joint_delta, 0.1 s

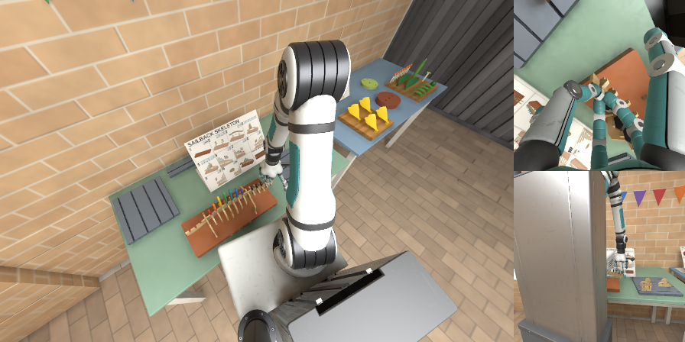R joints 16 27 132 1 22 -118, 419 -103 127, -1 1 -100, -18 98 1, 7, tips 0 -11 146, 89 -29 145, 8 9 146, -7 9 147, -89 -29 145. Torso joints 759. Base. Camera 7 157 913, 51 -23 -83, -41 -91 0

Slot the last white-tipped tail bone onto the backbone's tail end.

R500500500500500500507t500495500i503499499m503504500r497504500l497499499
